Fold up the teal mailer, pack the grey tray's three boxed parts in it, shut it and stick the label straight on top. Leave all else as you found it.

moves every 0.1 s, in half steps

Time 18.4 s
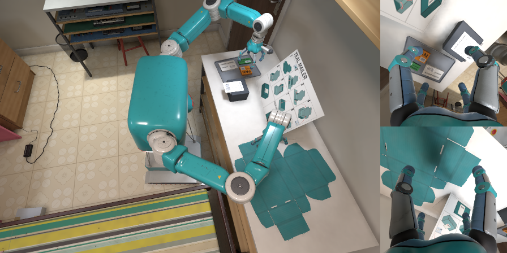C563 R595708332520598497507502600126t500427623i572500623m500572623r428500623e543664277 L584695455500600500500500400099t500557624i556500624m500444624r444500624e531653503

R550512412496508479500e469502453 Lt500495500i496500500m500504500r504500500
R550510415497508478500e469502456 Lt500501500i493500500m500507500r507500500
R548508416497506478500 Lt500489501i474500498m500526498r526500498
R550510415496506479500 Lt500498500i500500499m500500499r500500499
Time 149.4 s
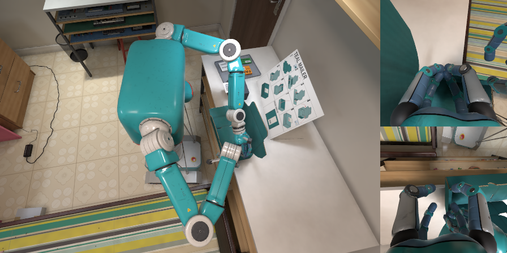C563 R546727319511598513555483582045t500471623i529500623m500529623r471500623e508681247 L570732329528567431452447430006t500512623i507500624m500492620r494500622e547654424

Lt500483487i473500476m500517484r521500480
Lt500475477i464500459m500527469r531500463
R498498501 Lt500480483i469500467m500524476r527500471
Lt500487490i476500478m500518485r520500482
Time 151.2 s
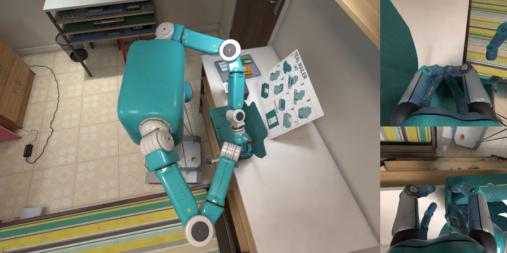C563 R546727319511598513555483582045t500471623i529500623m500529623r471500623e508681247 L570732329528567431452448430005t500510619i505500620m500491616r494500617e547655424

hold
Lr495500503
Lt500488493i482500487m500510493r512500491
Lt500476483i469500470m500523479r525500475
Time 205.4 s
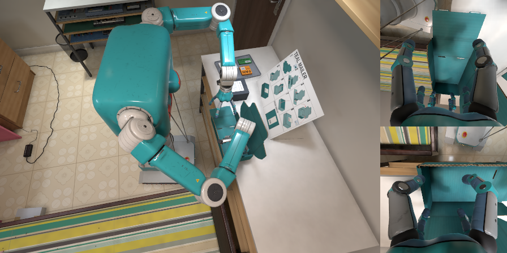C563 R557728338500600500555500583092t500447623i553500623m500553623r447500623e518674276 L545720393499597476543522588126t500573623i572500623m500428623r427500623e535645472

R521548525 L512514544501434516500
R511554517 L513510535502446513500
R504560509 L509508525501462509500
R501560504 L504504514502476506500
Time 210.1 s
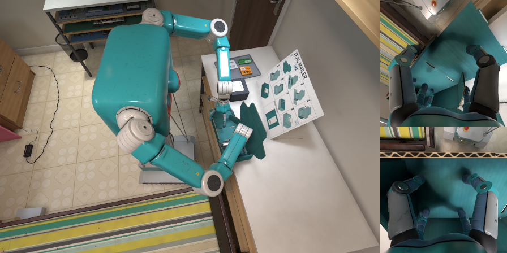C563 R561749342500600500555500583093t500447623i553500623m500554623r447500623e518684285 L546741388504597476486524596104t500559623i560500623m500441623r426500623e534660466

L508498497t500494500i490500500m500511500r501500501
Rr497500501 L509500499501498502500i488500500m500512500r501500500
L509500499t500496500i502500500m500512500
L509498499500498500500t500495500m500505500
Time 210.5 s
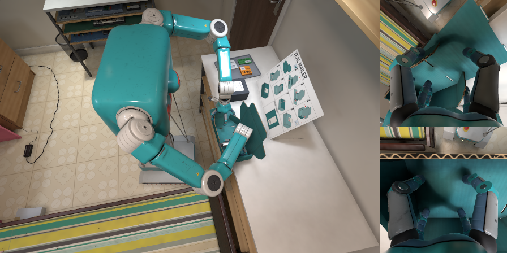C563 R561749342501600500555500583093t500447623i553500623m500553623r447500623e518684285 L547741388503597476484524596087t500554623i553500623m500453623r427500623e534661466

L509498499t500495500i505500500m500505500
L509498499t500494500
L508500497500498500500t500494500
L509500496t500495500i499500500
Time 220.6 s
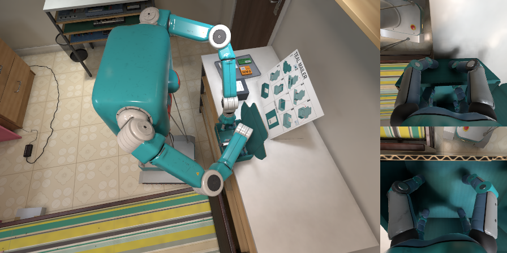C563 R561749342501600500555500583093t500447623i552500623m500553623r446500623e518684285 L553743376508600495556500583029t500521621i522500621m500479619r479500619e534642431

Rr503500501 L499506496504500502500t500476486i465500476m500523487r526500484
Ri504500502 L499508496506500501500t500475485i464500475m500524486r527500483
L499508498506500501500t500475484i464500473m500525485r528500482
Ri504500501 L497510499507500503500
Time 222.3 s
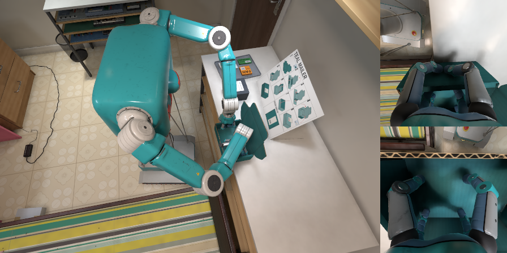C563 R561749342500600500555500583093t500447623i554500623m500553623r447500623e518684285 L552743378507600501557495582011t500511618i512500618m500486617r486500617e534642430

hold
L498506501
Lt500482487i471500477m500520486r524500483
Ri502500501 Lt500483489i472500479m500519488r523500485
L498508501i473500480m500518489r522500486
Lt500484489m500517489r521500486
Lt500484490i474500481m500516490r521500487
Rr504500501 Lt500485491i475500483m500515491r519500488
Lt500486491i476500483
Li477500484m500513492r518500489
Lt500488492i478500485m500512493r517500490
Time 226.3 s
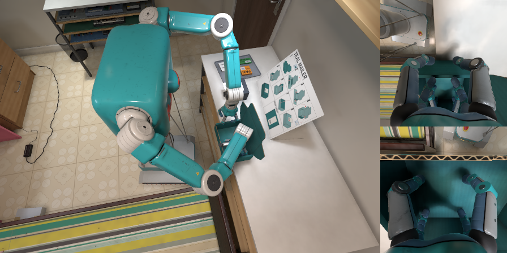C563 R561749342500600500555500583093t500447623i553500623m500553623r446500623e518684285 L552732383501600498556501583050t500532623i531500623m500469622r469500622e536634438

L497494507502498503500t500513500i513500500m500484502r483500502
Rr506500501 L497472514499496503500t500520500i520500500m500472501r471500501
L505462518491488501500r474500499
L508468523485482503500m500490499r490500499
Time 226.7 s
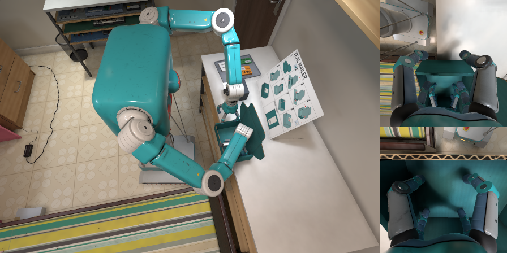C563 R561749342501600500555500583093t500447623i554500623m500553623r447500623e518684285 L552729385500600497554503584084t500548624i546500624m500450624r450500624e536630443

L513480527479478504500m500500499r501500499e504482557
L517486530476476504500m500503500r504500500e503490563
Ri500500501 L518488531475476502500i501500500e500494569
L516488532475476502500
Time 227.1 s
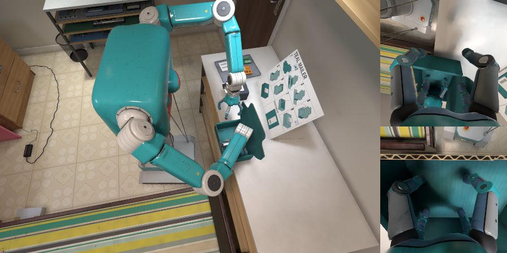C563 R561749342501600500555500583093t500447623i554500623m500553623r447500623e518683285 L555724391500598478537520591093t500553623i552500623m500446623r446500623e537628456

L517490534473474503500m500501500
L516490532473474503500
L516490532475474502500
Ri499500502 L518488531475474502500
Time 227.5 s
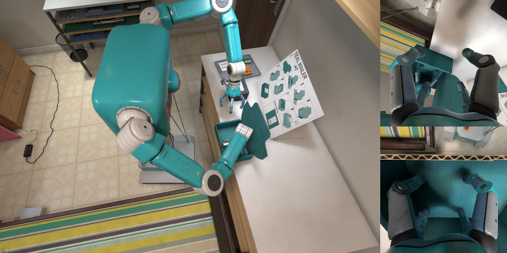C563 R561749342501600500555500583093t500447623i553500623m500553623r447500623e518683285 L558722398504592460519538590092t500553623i552500623m500447623r448500623e535628471

L520488530474474505500
L520490530474476505500
L523490528474476505500
L528488525474474505500
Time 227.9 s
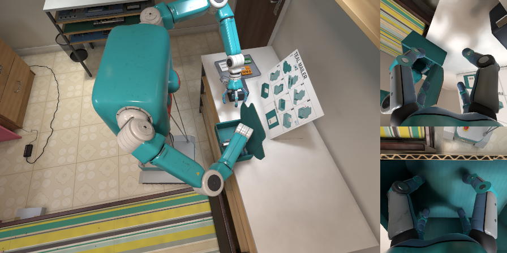C563 R561749342500600500555500583093t500447623i553500623m500553623r447500623e518683285 L563720404511583445501555583092t500553623i552500623m500447623r447500623e531633485

L531488522474474505500
Ri499500501 L531490522474474505500
L532490524474474505500
L534488523476476504500
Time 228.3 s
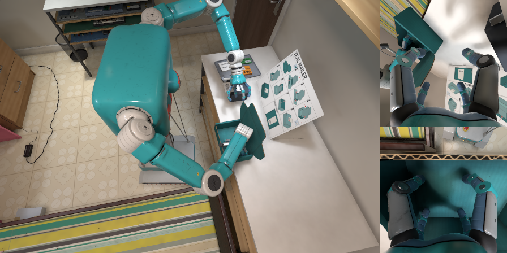C563 R561749342500600500555500583093t500447623i553500623m500553623r447500623e518683285 L570717408520572433484570570092t500553623i552500623m500447623r447500623e526641495

L540488517478478503500
Rr506500500 L549488509481482503500
L554490491488488503500e506534487
Ri499500500 L555490471494494502500
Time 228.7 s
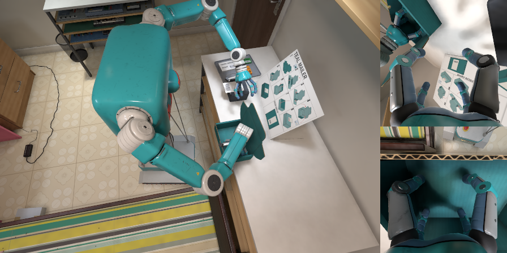C563 R561749342500600500555500583093t500447623i553500623m500553623r447500623e518683285 L580715410527563427474578557092t500553623i552500623m500447623r447500623e523650498

L543490453
Rr506500501 L525494448
L510496465
hold
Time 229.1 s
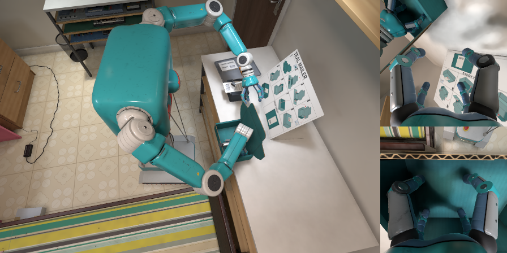C563 R561749342501600500555500583093t500447623i554500623m500553623r447500623e518684285 L586714401528562427473578556092t500553623i552500623m500447623r447500623e528651490

Ri498500501
Rm500499501
L498498497501500497500
Ri498500502 L480494484503500491500
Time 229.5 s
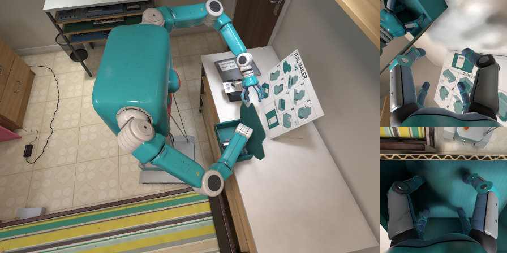C563 R561749342501600500555500583093t500447623i553500623m500553623r447500623e518684285 L586714400529562427474578556092t500553623i552500623m500447623r447500623e528650489

L461492470503500483500
L453490468502500482500
Rr506500501 L453492476502500484500e524390420
L461494485501498487500i502500499e513424429
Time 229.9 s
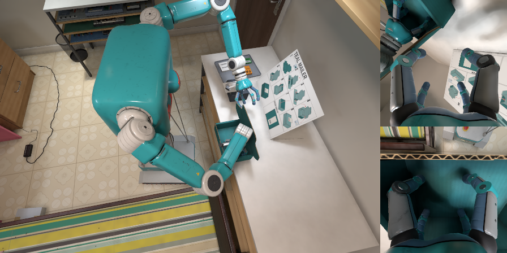C563 R561749342500600501555499583092t500447623i554500623m500553623r447500623e518683285 L578712395536559428484580558092t500553623i550500624m500447623r447500623e533629478

L462500479501496497500
Ri497500501r505500502 L468502466498496508500i505500499
L485498455497500517500i507500499
L509490451498504518500
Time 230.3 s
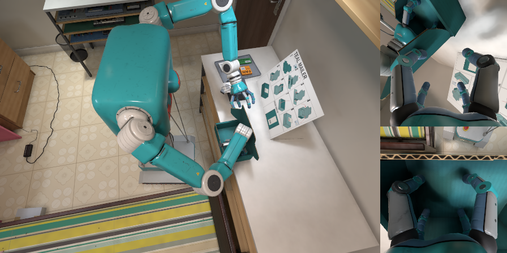C563 R561749342501600500555499584092t500447623i553500623m500553624r447500623e518683285 L572712389535560428480580557092t500553623i548500623m500447623r447500623e535624469

Rr505500501 L527484449500512512500i509500500
R494518499 L539478446502518503500i509500500
L551478457506522494500i507500500
L556482468507526488500e499596503
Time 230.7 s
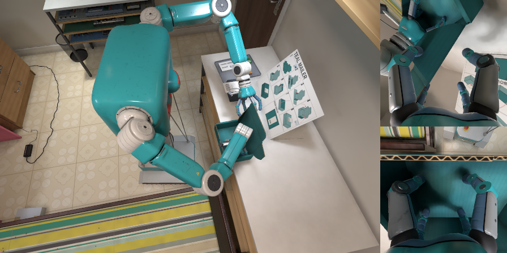C563 R561749342501600500555500583092t500447623i553500623m500553624r447500624e518683285 L579708378524563426485578561092t500553623i558500623m500447623r447500623e535639473

L554484472506528484500i499500500e500576481
Rm500500499 L546484475505528482500
Rr505500500 L532486479505528478500i495500501
L517490486505526475500i493500501
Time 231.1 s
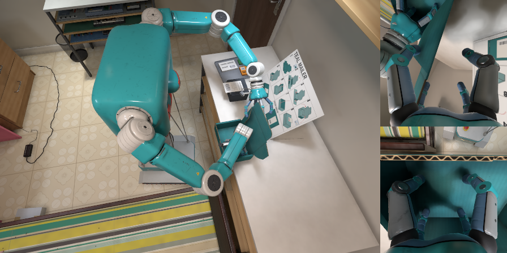C563 R561749342501600500555499583092t500447623i553500623m500552623r447500623e518683285 L588705373516564424509575565092t500553623i561500622m500447623r447500623e535652468

Rm500501500 L510490489504524473500i492500501
L504492488504524473500i490500501
Rr506500501 L501494490506526472500i490500501
L499498491506526472500i490500501
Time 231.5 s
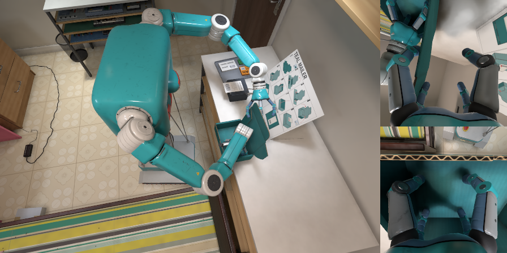C563 R561749342500600500555499583093t500447623i553500623m500553623r447500623e518683285 L588703371514563424536569563092t500553623i559500622m500447623r447500623e535654465

L498504489504524473500i488500501
L497512492505524475500i486500501
Ri498500501 L497522495506522477500i484500501
L498530497507516481500i483500501m500497499
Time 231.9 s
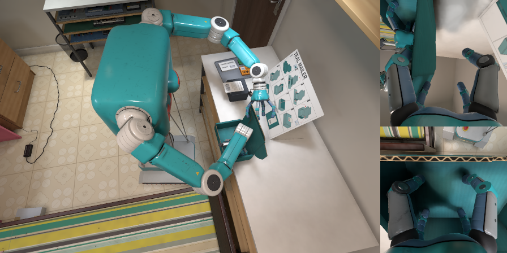C563 R561749342501600500555499583093t500447623i552500623m500553623r446500623e518683285 L587702368511562422555562557090t500553624i560500622m500449623r447500623e535656464

L497538499506512484500i481500502
Ri499500501 L498542501i479500502m500497500
Rr508500500 L501544504i477500502m500498501
L499534506i476500502m500501502e499500506
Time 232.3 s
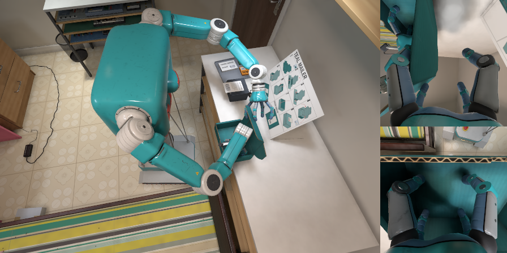C563 R561749342501600500555499583093t500447623i552500623m500553623r446500623e518683286 L586705368509562422558561555097t500553623i560500622m500442621r447500623e535659463

Ri500500501 L492506510508504483500i475500501m500504502
L487480520509502477500i475500501m500506502
R496516498498500501500 L478464536507502478500i475500500m500506502
Rr507500501 L475454552505500485500
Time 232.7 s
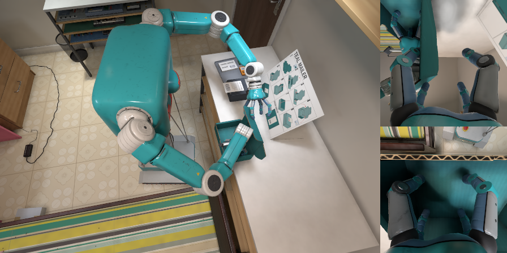C563 R561749342500600500555500583093t500447623i553500623m500553623r448500622e518684285 L583701372515563424562554557093t500553623i551500624m500446623r447500623e535651471

L474458567503500491500i482500498m500503501
Ri499500501r506500502 L476466577502500496500i489500498m500501500e476460577
L480478587502500499500i496500499e470476579
L485488576i512500501m500498499e470492567
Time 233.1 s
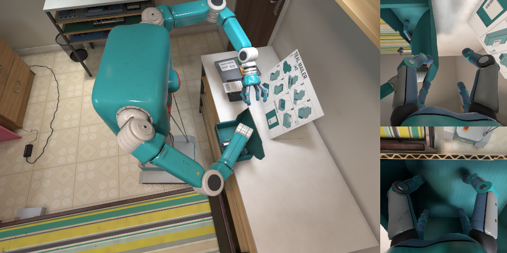C563 R561749342501600500555500583093t500447623i553500623m500553623r448500623e518683285 L578694388519563425563551559090t500553623i535500622m500450624r447500623e530642487

L492496543i517500501
L500496512i515500500
hold
Rr505500501
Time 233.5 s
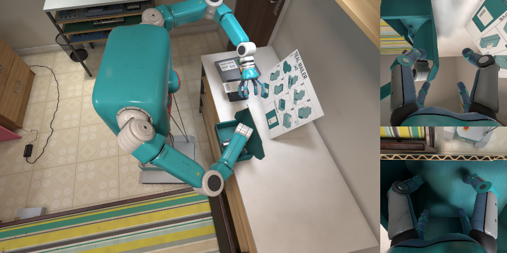C563 R561749342501600500555500583093t500447623i553500623m500553623r448500623e518684285 L577693393518564425563551559092t500553623i551500623m500448623r447500623e528643492

Li502500500
hold
Rr504500501 L493500500503500501500
R493514497 L474500500508500502500
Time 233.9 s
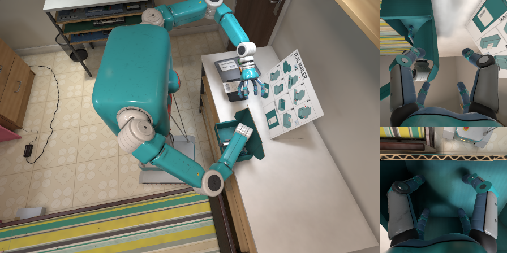C563 R561749342501600500555500583093t500447623i553500623m500553623r448500623e518684285 L576694393518564425563551559092t500553623i553500623m500447623r447500623e528642492

R493512497 L456500502514500503500
R494510499 L447500503515500505500
R496508505 L442504502518500505500
R504508524r503500501 L435514502522500505500e504444481
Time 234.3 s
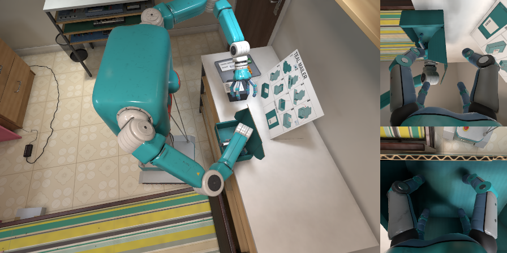C563 R561749342500600500555500583093t500447623i553500623m500553623r448500623e518684286 L566695394516572433561546564092t500553623i553500623m500447623r447500623e528633492

R512508544 L427520502526500507500
R518508553 L424524504527500509500
R519508555 L424526504529500507500
R517508556r503500500 L429526501529500507500
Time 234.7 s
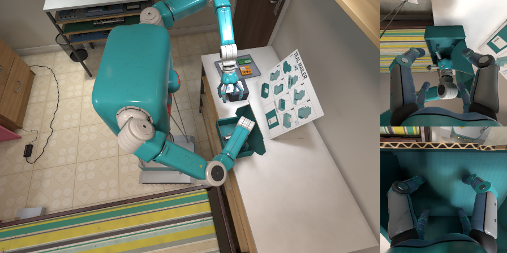C563 R565749352500600499556500583093t500447623i552500623m500553623r448500624e522683295 L549700395513585449559535572092t500553623i553500623m500447623r447500623e529624486

R516508554 L440528496529500507500
R516508550 L453534490529500507500e521492436
R515508545 L465536482529500507500e522496428
R511508538 L472538480529500507500e521506426
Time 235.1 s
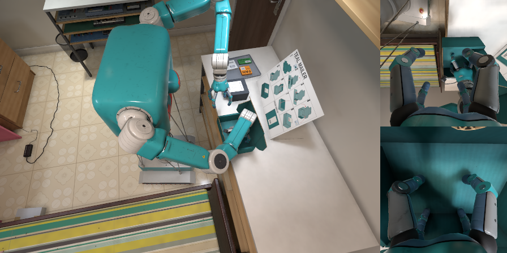C563 R568749361500600500555500583093t500447623i552500623m500553623r448500623e525683306 L539707394509593465558524578092t500553623i553500623m500447623r447500623e533622474

R505496530 L478534481523500506500e516510430
R495464515i500500499r501500501 L488522489515500505500
R487428502500502500500i500500499 L494510494508500502500
R480408491503506501500r498500500 L495504496506500501500
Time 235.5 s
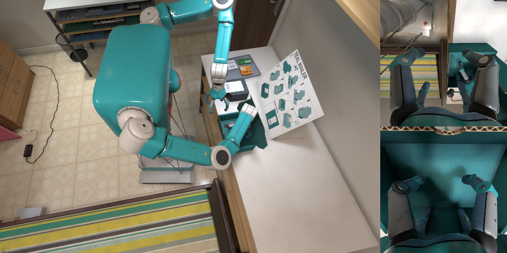C563 R568741365500600500556500583093t500447623i552500623m500553623r449500624e526680307 L536713391504598480557514581092t500553623i553500623m500447623r447500623e536623463

R479410485508510505500i501500500 L495504496
R481424474511518510500 L495504496503500501500
R483442466513526513500e494488447 L495506496506500501500
R485462459517528515500 L495504496506500501500
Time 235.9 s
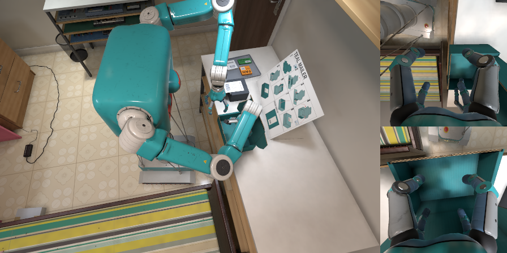C563 R564725361495600508566498575093t500447623i553500623m500553623r448500624e526677297 L535715390504599483557512581092t500553623i553500623m500447623r447500623e536624461

R489474457519530514500 L495504496504500499500
R490482456517530515500 L496504498504500499500
R493484457518530517500 L495504496504500502500
R493484457520530516500 L495504496504500502500
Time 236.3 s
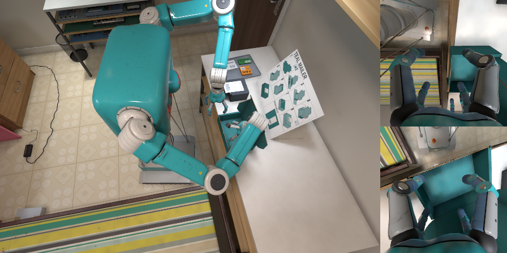C563 R562721351487596523582497558093t500447623i553500623m500553623r448500624e521678286 L535716390503599487557509582092t500553623i553500623m500447623r447500623e536625458

R492484458519530514500 L495504496506500501500
R492486458517530515500 L493504497
R496486457517530515500 L493504497503500501500
R506486462519532514500 L495504496506500501500
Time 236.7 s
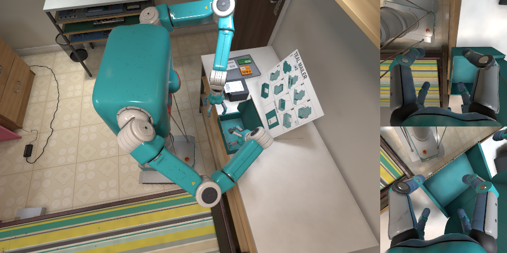C563 R561718343484590539593500538093t500447623i553500623m500553623r448500624e515681277 L534718389502599490557507582092t500553623i553500623m500447623r447500623e537626456

R514488467519532514500 L495504496
R525490472517530515500 L495504496503500501500
R531488475517530515500 L496506498504500502500
R533488478519530514500 L496504498506500501500
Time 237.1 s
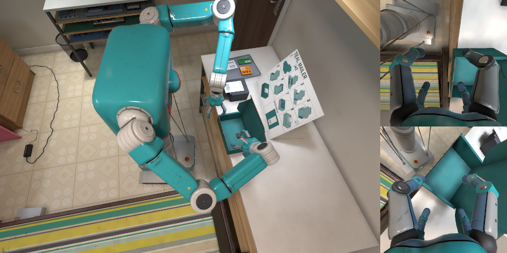C563 R565716337485583553598506518093t500447623i553500623m500553623r448500624e511682273 L533719388501600492557506582092t500553623i553500623m500447623r447500623e537627453

R534490475519530514500 L495504496504500499500
R533490478517530515500 L493504497504500499500
R533490478516530513500 L493504497504500502500
R533490478518530512500 L495504496504500502500
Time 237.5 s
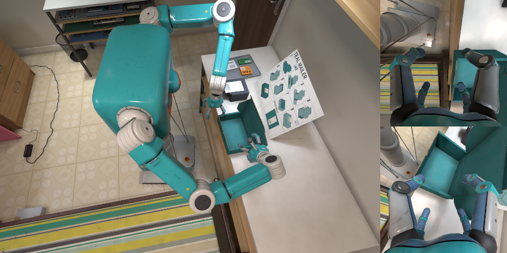C563 R574714332491573568598518495093t500447623i553500623m500553623r448500624e511683273 L532721388500600496556503582092t500553623i553500623m500447623r447500623e537628450

R532490476519530514500 L497504495504500499500
R532488476517532515500 L495504496504500499500
R530490480515528512500 L496502498503500501500
R517494489509516506500 L497500499503500501500
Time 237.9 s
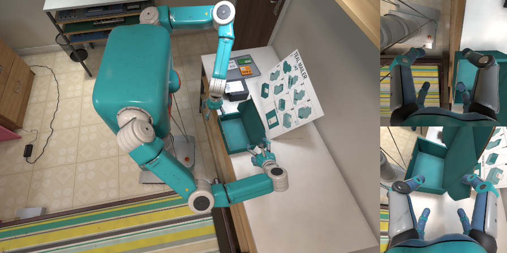C563 R582712327500563578593529476093t500447623i553500623m500553623r448500624e511684274 L532722387500600499556501583092t500553623i553500623m500447623r447500623e537629448

L497500499
L497498499
hold
hold
